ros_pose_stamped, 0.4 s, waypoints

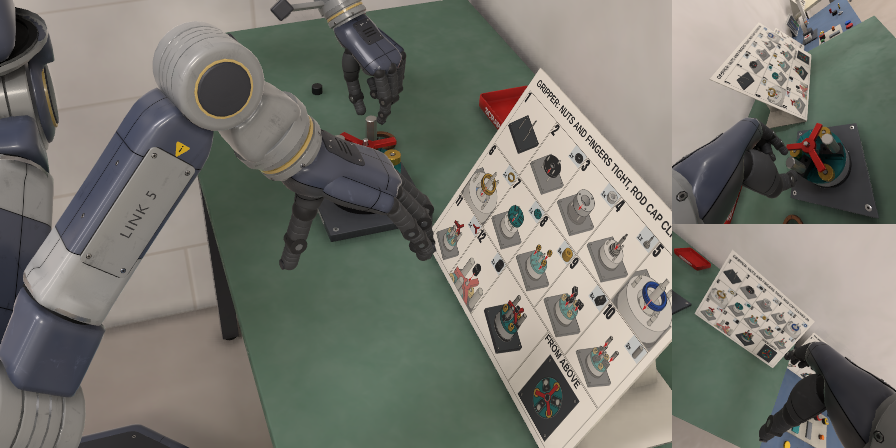R 375 -380 327, 0 0 -100, 100 0 0, 96, tips 15 -12 123, 21 106 124, 4 106 125, -13 107 122, -28 104 102. L 555 118 135, 1 -7 -100, -49 87 -7, 14, tips 15 -26 124, 15 -68 126, 6 -44 74, -10 -40 66, -21 -39 59. Base. Camera 199 -973 865, 20 74 -64, 96 -28 -2
right_pose: {position: {x: 0.3752, y: -0.3798, z: 0.3268}, orientation: {x: -0.707, y: -0.707, z: 0.001, w: 0.001}}
right_gripper: {position: 0.0960}
right_thumb: {thumb_x: 0.0150, thumb_y: -0.0121, thumb_z: 0.1231}
right_index: {index_x: 0.0211, index_y: 0.1057, index_z: 0.1242}
right_middle: {middle_x: 0.0040, middle_y: 0.1063, middle_z: 0.1253}
right_ring: {ring_x: -0.0125, ring_y: 0.1067, ring_z: 0.1216}
right_little: {little_x: -0.0281, little_y: 0.1044, little_z: 0.1022}
left_pose: {position: {x: 0.5553, y: 0.1179, z: 0.1353}, orientation: {x: 0.253, y: -0.967, z: 0.036, w: 0.004}}
left_gripper: {position: 0.0144}
left_thumb: {thumb_x: 0.0152, thumb_y: -0.0263, thumb_z: 0.1244}
left_index: {index_x: 0.0154, index_y: -0.0678, index_z: 0.1257}
left_middle: {middle_x: 0.0063, middle_y: -0.0436, middle_z: 0.0744}
left_ring: {ring_x: -0.0099, ring_y: -0.0402, ring_z: 0.0661}
left_little: {little_x: -0.0213, little_y: -0.0393, little_z: 0.0593}
base: {forward: 0.0000, left: 0.0000, turn_left: 0.000}

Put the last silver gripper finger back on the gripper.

right_pose: {position: {x: 0.3753, y: -0.3802, z: 0.3267}, orientation: {x: -0.707, y: -0.707, z: 0.001, w: 0.001}}
right_thumb: {thumb_x: 0.0149, thumb_y: -0.0120, thumb_z: 0.1231}
left_pose: {position: {x: 0.5264, y: 0.1599, z: 0.1422}, orientation: {x: 0.265, y: -0.964, z: 0.030, w: 0.003}}
left_gripper: {position: 0.0158}
left_thumb: {thumb_x: 0.0153, thumb_y: -0.0261, thumb_z: 0.1244}
left_index: {index_x: 0.0153, index_y: -0.0683, index_z: 0.1256}
left_middle: {middle_x: 0.0061, middle_y: -0.0434, middle_z: 0.0741}
left_ring: {ring_x: -0.0099, ring_y: -0.0400, ring_z: 0.0661}
left_little: {little_x: -0.0214, little_y: -0.0388, little_z: 0.0598}
